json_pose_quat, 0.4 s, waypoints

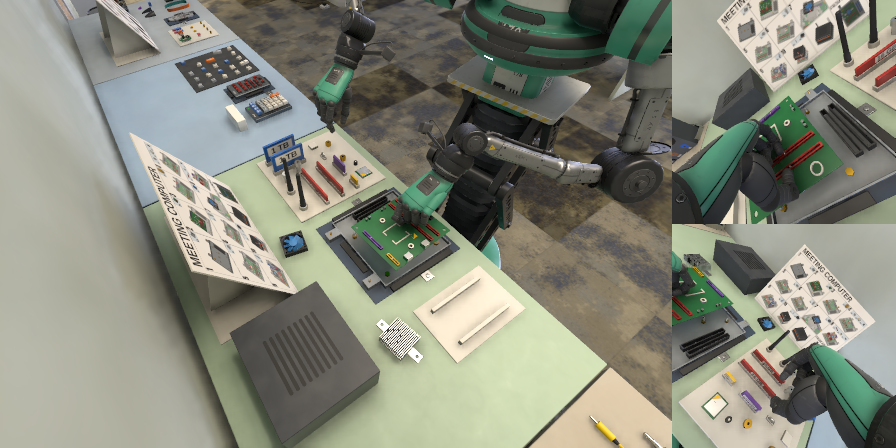R 350 -261 164, 0 1 -100, 99 10 0, 15, tips 15 26 124, 16 68 125, 6 44 75, -10 41 66, -21 39 60. L 394 28 63, 1 -1 -100, -99 17 -1, 14, tips 18 -26 108, 17 -65 109, 6 -45 63, -10 -43 56, -22 -42 51. Base. Camera 846 295 703, -39 -47 -79, -72 69 -5
{"right": {"position": [0.350, -0.261, 0.164], "rotation": [0.003, -0.670, -0.742, -0.001], "gripper": 0.015, "thumb": [0.015, 0.026, 0.124], "index": [0.016, 0.068, 0.125], "middle": [0.006, 0.044, 0.075], "ring": [-0.010, 0.041, 0.066], "little": [-0.021, 0.039, 0.060]}, "left": {"position": [0.394, 0.028, 0.063], "rotation": [0.002, 0.644, -0.765, 0.007], "gripper": 0.014, "thumb": [0.018, -0.026, 0.108], "index": [0.017, -0.065, 0.109], "middle": [0.006, -0.045, 0.063], "ring": [-0.010, -0.043, 0.056], "little": [-0.022, -0.042, 0.051]}, "base": [0.000, 0.000, 0.000]}

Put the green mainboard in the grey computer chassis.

{"right": {"rotation": [0.001, -0.672, -0.740, 0.000], "gripper": 0.016, "thumb": [0.016, 0.026, 0.124], "index": [0.015, 0.068, 0.126], "middle": [0.006, 0.043, 0.074], "ring": [-0.010, 0.040, 0.066], "little": [-0.021, 0.039, 0.059]}, "left": {"position": [0.392, 0.016, 0.041], "rotation": [-0.001, 0.644, -0.765, 0.006], "gripper": 0.000, "thumb": [0.020, -0.052, 0.093], "index": [0.023, -0.041, 0.093], "little": [-0.021, -0.041, 0.051]}, "base": [0.000, 0.000, 0.001]}
